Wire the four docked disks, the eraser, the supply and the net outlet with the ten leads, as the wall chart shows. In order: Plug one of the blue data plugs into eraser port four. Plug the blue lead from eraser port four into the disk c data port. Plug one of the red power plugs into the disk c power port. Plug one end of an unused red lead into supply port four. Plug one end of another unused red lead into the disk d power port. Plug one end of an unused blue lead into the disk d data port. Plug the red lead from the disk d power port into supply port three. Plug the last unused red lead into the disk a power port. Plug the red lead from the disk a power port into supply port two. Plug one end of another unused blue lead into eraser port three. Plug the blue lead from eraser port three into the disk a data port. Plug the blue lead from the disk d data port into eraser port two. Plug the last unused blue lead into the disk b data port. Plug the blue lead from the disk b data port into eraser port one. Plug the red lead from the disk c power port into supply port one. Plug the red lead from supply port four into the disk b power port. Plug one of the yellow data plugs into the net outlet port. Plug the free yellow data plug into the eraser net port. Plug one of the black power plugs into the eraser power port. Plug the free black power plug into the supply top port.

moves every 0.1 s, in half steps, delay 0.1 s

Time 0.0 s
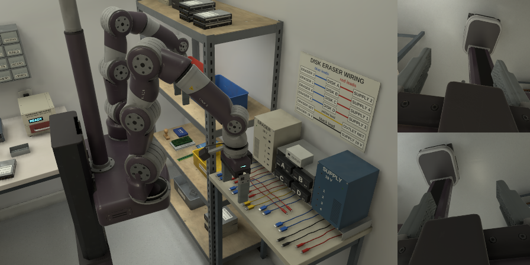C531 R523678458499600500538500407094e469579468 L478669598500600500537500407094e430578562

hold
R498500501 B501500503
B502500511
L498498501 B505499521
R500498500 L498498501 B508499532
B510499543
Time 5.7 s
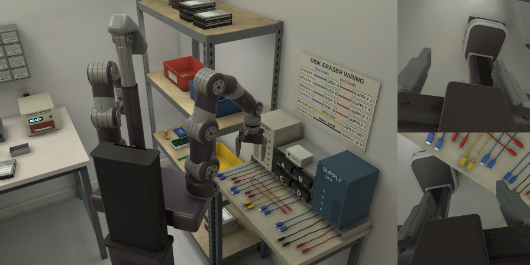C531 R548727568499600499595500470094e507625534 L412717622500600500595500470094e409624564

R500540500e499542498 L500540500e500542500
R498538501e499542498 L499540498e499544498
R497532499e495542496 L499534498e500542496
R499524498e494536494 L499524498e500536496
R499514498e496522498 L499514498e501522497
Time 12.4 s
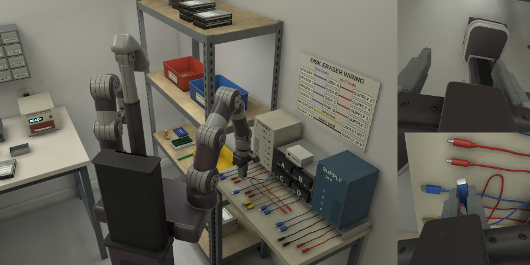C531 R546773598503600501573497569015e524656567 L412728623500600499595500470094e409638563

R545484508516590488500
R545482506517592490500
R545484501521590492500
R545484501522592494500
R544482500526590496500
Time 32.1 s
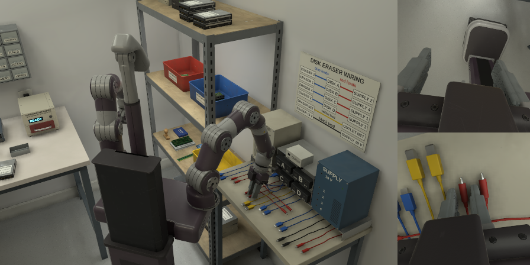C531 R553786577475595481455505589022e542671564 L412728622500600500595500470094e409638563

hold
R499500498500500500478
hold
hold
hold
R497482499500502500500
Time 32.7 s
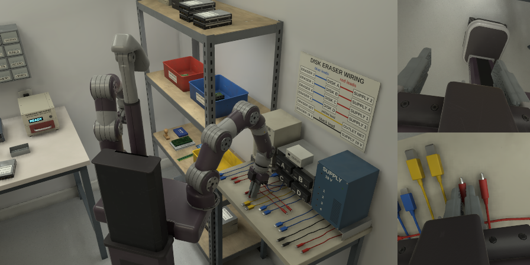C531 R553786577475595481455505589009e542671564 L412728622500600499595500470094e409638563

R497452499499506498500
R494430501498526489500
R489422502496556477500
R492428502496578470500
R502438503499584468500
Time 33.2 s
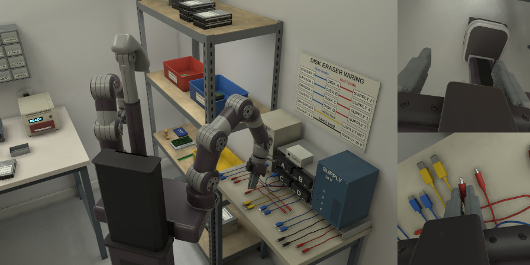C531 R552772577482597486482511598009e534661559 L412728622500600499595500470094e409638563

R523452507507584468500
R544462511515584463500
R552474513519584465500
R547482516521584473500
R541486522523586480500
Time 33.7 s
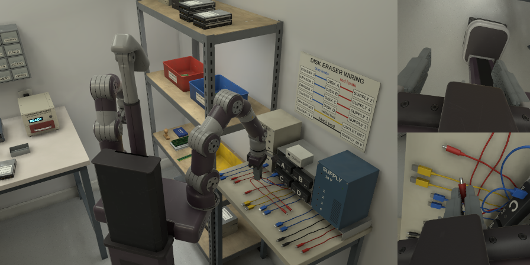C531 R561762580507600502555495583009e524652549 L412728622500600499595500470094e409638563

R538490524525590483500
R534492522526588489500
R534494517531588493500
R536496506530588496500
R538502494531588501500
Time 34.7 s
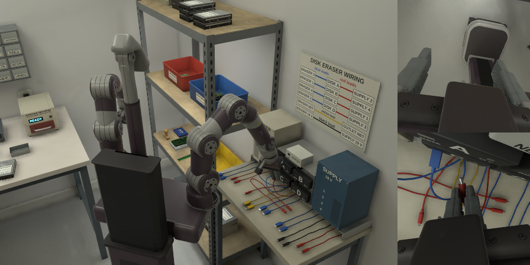C531 R582764578529594517577487438009e528655546 L412728622500600499595500470094e409638563

R531518454520562509500
R521510469512540505500
R507504484504518502500
R500500496
hold
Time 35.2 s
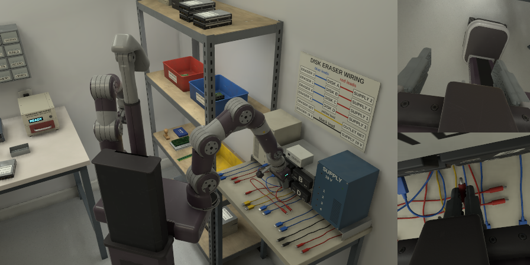C531 R588767570529594516547500412009e533657543 L412728622500600500595500470094e409638563

hold
hold
R494506513
R489512528
R484516535
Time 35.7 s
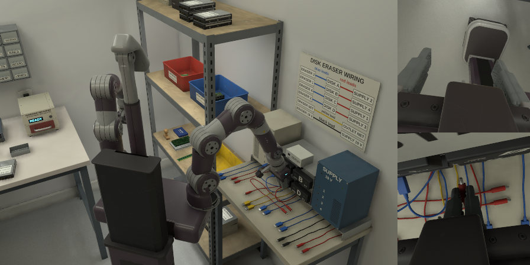C531 R587768571529594516547500412009e534657544 L412728622500600500595500470094e409638563

R485516537501500502500
R491512531
R498508524
R504502514500500500500
R507500508
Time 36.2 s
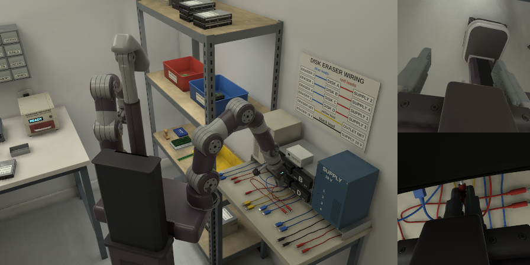C531 R585772580528595516547500412009e535660549 L412728622500600500595500470094e409638563

R509498507
R510498506
R514496508
R518496508501500497500
R522496513503500493500
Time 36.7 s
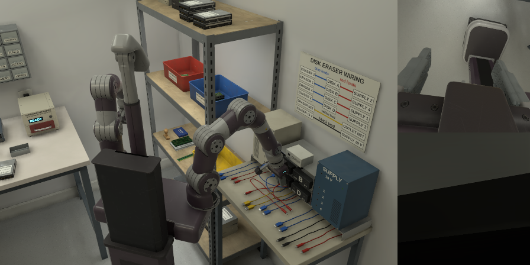C531 R588772581528595515547500412009e536662550 L412728622500600500595500470094e409638563

R525496515505500492500
R525496515
R521496511505498492500
hold
hold
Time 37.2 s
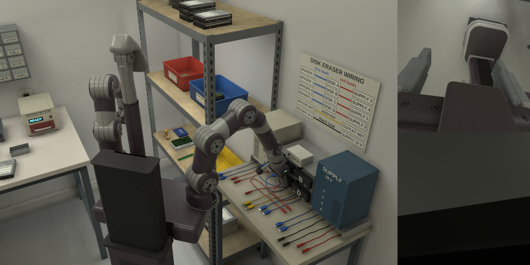C531 R589772582529594515547500412009e537662551 L411728622500600500595500470094e409638563

hold
R508496505502500499500
R497494499501500502500
R495496499
hold
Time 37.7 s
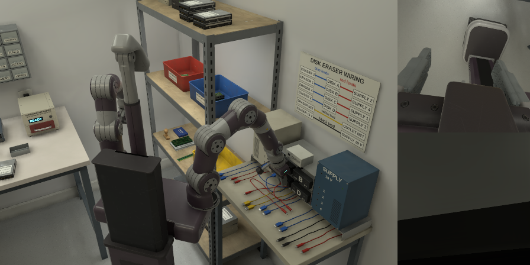C531 R589772582528595515547501412009e537662551 L412728622500600499595500470094e409638563

hold
hold
hold
R496496498
hold
R496496498500500500513
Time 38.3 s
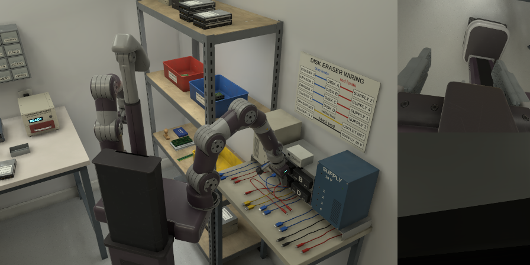C531 R589772582528595516547501412009e537662550 L412728622500600500595500470094e409638563

hold
hold
hold
R497498499
R489476493501506502500
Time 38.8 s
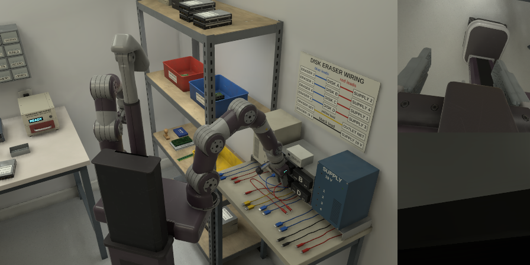C531 R589772582528595516547500412022e537662550 L412728622500600500595500470094e409638563

R478448483503516505500
R473436467507542512500
R476442456512570521500
R486462441514586524500
R496482426513590525500
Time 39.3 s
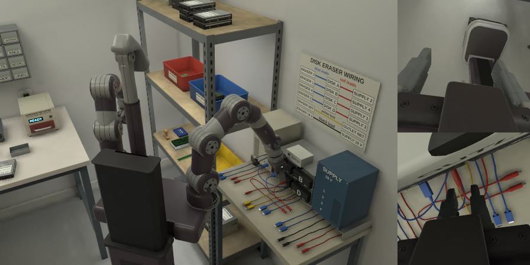C531 R584761576525596513520508402022e530654545 L412728622500600499595500470094e409638563

R503500415511592526500
R505508406508592525500
R507514403506592522500
R507518403502594520500
R505520402500596519500
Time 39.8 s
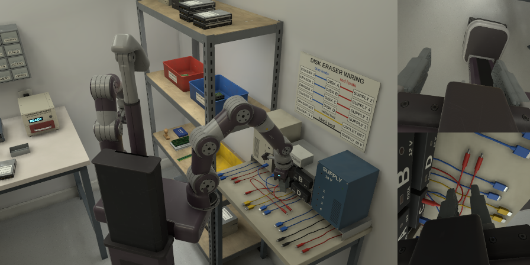C531 R585760555512599507441513420022e532653537 L412728622500600499595500470094e409638563

R504520405498594515500
R505522406496594514500
R506522408494596510500
R506524408493596509500
R508526412492596510500
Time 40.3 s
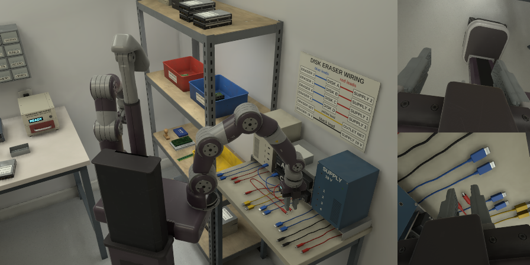C531 R587766531501600501400501492022e540657528 L412728622500600500595500470094e409638563

R510528415487594513500
R513528420480592517500
R518530424473590521500
R519534430468586521500
R515542447472564516500
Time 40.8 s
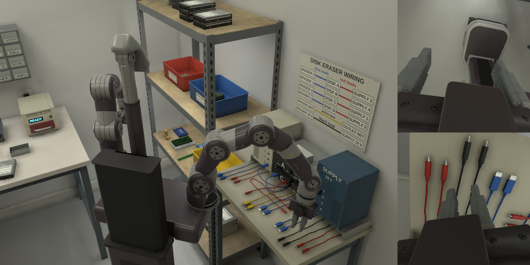C531 R590773510485599492427494568022e552666520 L412728622500600500595500470094e409638563

R509548469482536508500
R502534487490516503500
hold
R497500499
hold
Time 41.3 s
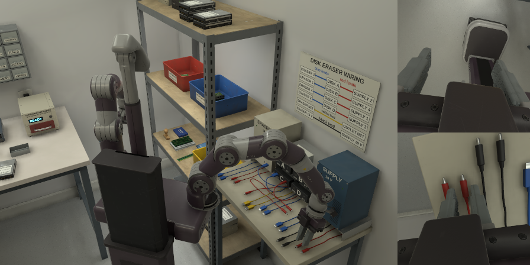C531 R593782503473595486453500588022e561677518 L412728622500600500595500470094e409638563

hold
hold
R500498500
R501498502
hold
hold
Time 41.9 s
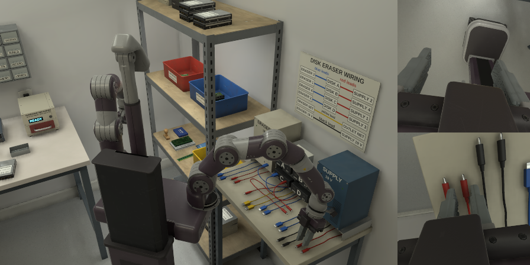C531 R593782503473595485453500588022e561677518 L412728622500600500595500470094e409638563

hold
R496506500
R491516501501502502500
R493518500
R496512500
R497504499
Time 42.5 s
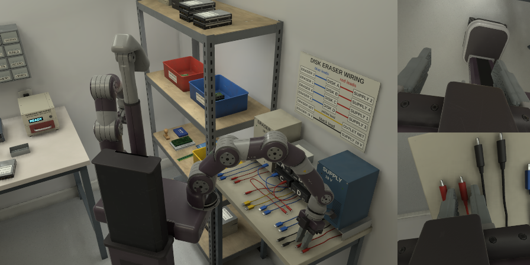C531 R592785503472595486453499588022e562679518 L412728622500600500595500470094e409638563

hold
hold
hold
R500498500499500498478
hold
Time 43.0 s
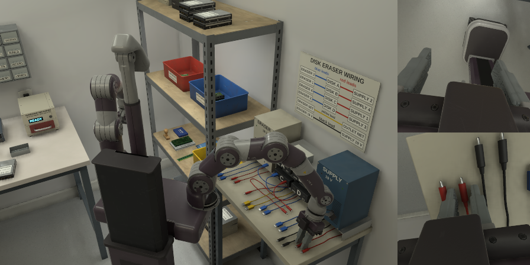C531 R592786503472595486453499588022e562679517 L412728622500600500595500470094e409638563

R498498501
hold
R498482501500498500500
R498452501502494499500
R502442499510474497500
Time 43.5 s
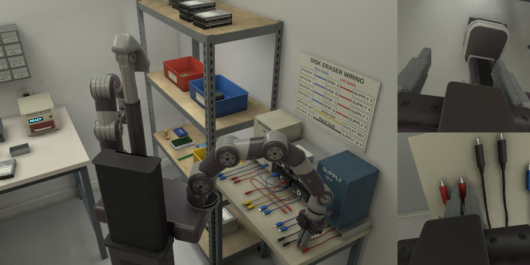C531 R592784503473595485452500588009e562679518 L412728622500600500595500470094e409638563

R504458500521444492500
R511480503528424488500
R517490506528414488500
R520494509522412489500
R521494511518408487500
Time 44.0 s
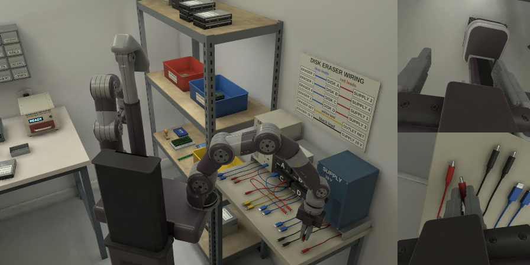C531 R595776504487599493412492547009e555670516 L412728622500600500595500470094e409638563

R520494514515410486500
R521492516514410485500
R523494519511408484500
R524494521508408482500
R527494521504410479500
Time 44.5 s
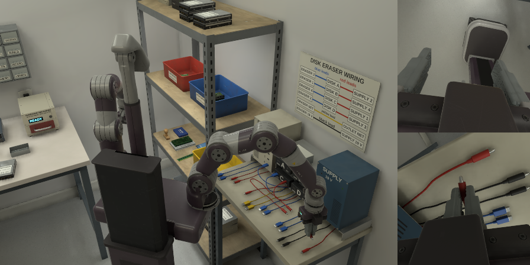C531 R601775508502600502405503468009e553667516 L412728622500600500595500470094e409638563

R531494521502408476500
R530492524499410475500
R527488530496410477500
R520482537491412477500
R513474541488410477500
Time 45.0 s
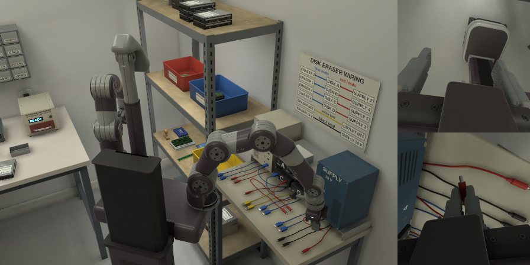C531 R609774515518598510461517410009e551667517 L412728622500600500595500470094e409638563

R505470544485410479500
R503468545482414478500
R501472541483422480500
R498480532486438485500
R498486520492458491500
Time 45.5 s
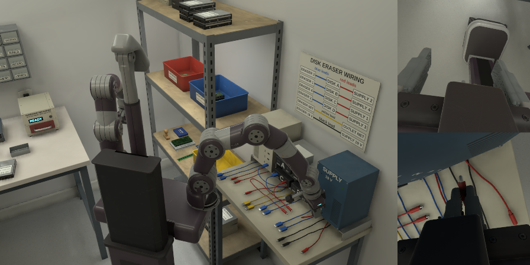C531 R611767525528595514535504406009e546664521 L412728622500600500595500470094e409638563

R499492510497480495500
R499496503499494498500
hold
hold
hold
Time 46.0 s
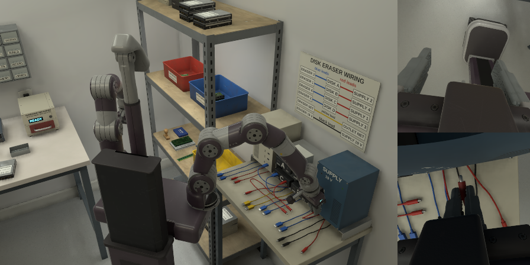C531 R611766527529594516548500412009e544663522 L412728622500600500595500470094e409638563

hold
hold
R492504514
R486510527
R482514536
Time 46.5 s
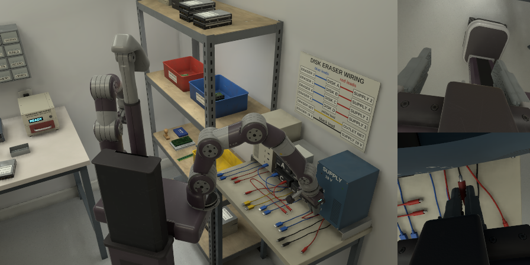C531 R610767529529595516547500412009e544663523 L412728622500600500595500470094e409638563

R482514536
R490512529
R497508523
R504502514
R507500508
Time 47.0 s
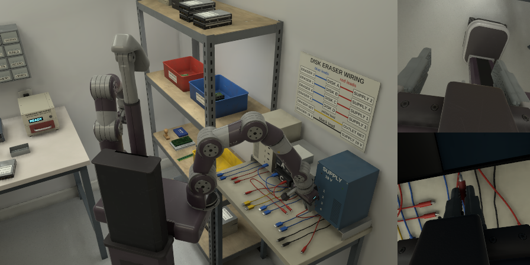C531 R608770537529595515547500412009e544664527 L412728622500600500595500470094e409638563

R508498505
R510498506
R514496508501500497500
R515496510
R514496508
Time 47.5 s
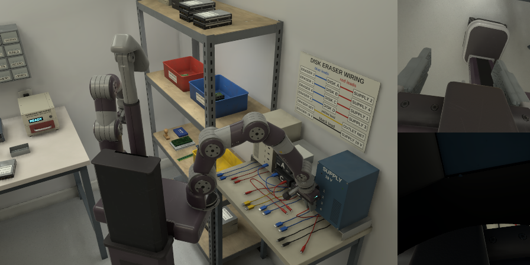C531 R609770538528595515547500412009e546665527 L412728622500600500595500470094e409638563

hold
R511496507502500496500
hold
hold
hold
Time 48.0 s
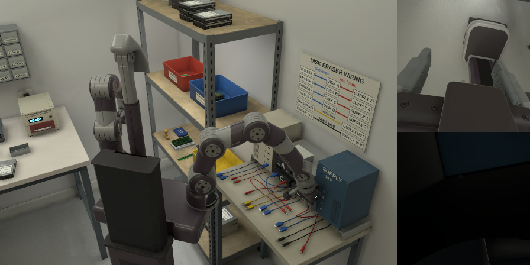C531 R610770538528595515547500412009e546665528 L412728622500600500595500470094e409638563

R517496509501500495500
R522496513503500493500
R528496516504498491500
R531496517504498491500
R531496517
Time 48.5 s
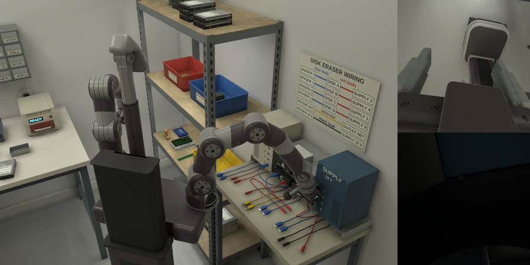C531 R610770538529594516547501412009e547665528 L411728622500600500595500470094e409638563

hold
hold
hold
R510496506501500497500
R497494499500500500500
R495494499
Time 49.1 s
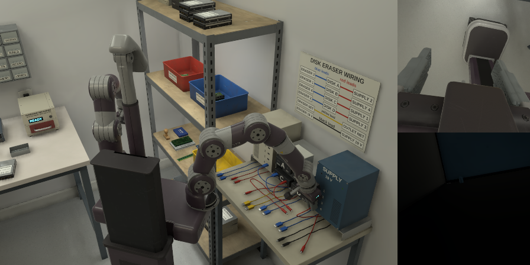C531 R611770539529594516547500412009e547666528 L412728622500600500595500470094e409638563

hold
hold
R496496500
hold
hold
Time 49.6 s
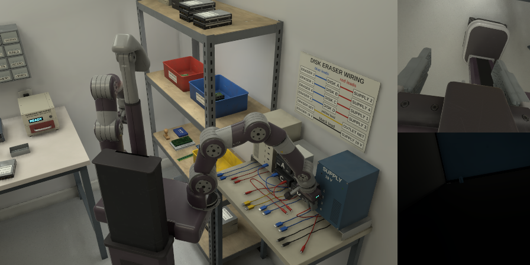C531 R611770539529594516547500412009e547665528 L412728622500600500595500470094e409638563

hold
R496496498500500500513
hold
R496494498
R491476496498502501500
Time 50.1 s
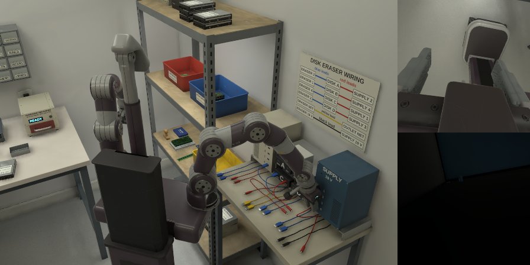C531 R611770538529594516547500412022e546665528 L412728622500600500595500470094e409638563

R480452493499508503500
R475440501497534507500
R472440512497562511500
R465458535499580510500
R454482553501586506500
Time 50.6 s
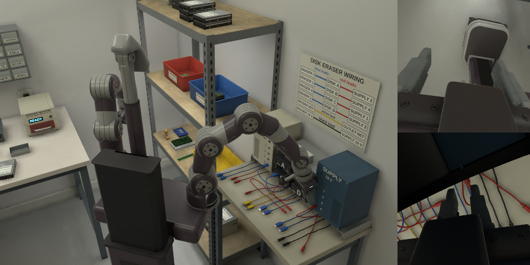C531 R606758539528596506518501402022e540657530 L412728622500600500595500470094e409638563

R450506560502586503500
R449524558503588501500
R454542548502588496500
R461556540503586493500
R473570525499582491500
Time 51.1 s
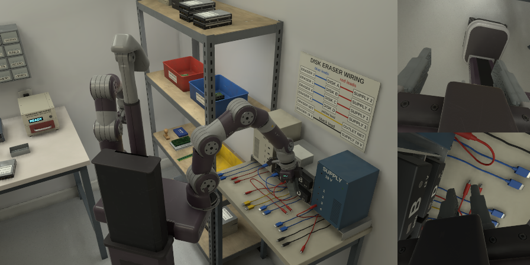C531 R594764553525596486445502416022e535657541 L412728622500600500595500470094e409638563

R484580512496578489500
R495576503497554490500
R497560499500528496500
R496534498
R496512498502502499500
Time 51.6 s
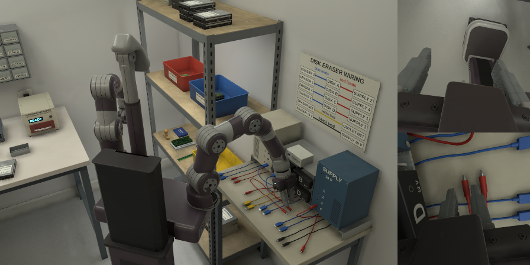C531 R591781556520594472413504451022e542671551 L412728623500600500595500470094e409638563

hold
hold
R500498500502500499497
R501500497499498498500
R500500496499494498500
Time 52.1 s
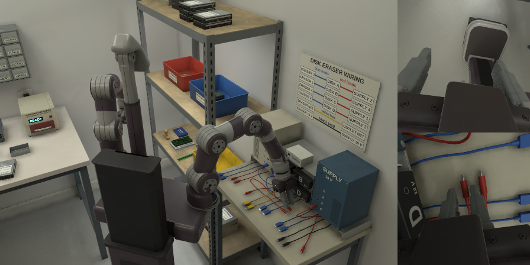C531 R591782555521594473413505451019e543672551 L412728622500600500595500470094e409638563

R498504497
R498508497
R499510498
R500508500
R500508500
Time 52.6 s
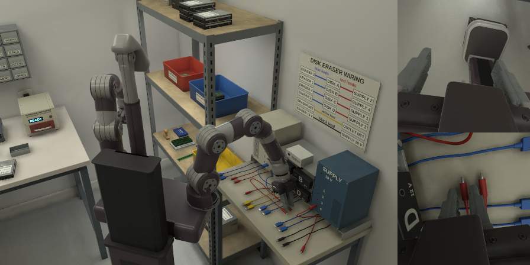C531 R591784555522594473414505449019e543673551 L412728622500600500595500470094e409638563

R501508497
R501508495
R501506495
R499498498
R500498500
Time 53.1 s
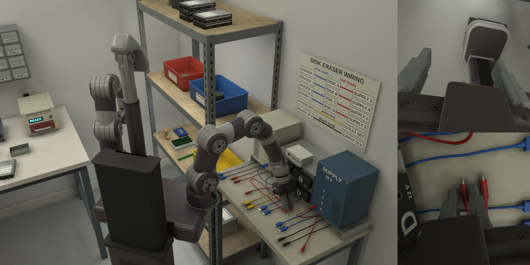C531 R591786555522594473414506449019e544675551 L412728623500600500595500470094e409638563

hold
hold
hold
hold
R497498499500500500481
hold
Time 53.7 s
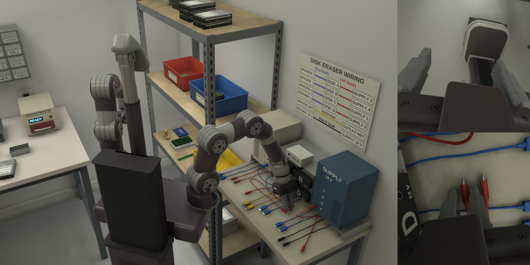C531 R591786555522594473414505449014e544675551 L412728622500600500595500470094e409638563

hold
hold
R500490500502498499500
R500460500502494499500
R500430500503482501500
R499412503509452504500
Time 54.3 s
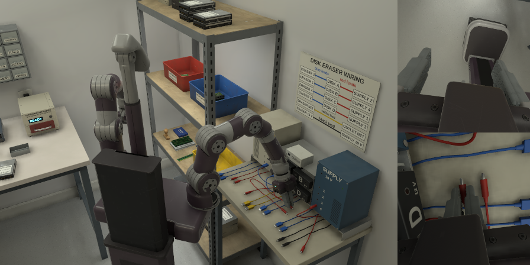C531 R592781555523594475416506446009e542672550 L412728622500600499595500470094e409638563

R501412502514426504500
R507422491510414501500
R514436480502412499500
R523450468495414496500
R528462458491418493500
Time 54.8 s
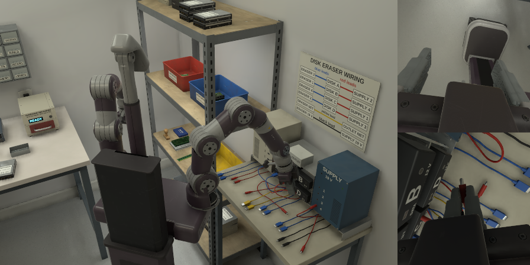C531 R594761553531595500468510406009e533655539 L412728622500600499595500470094e409638563

R528484458490422492500
R526510466491426489500
R522528475492430486500
R513542487492440486500
R506544499496456489500
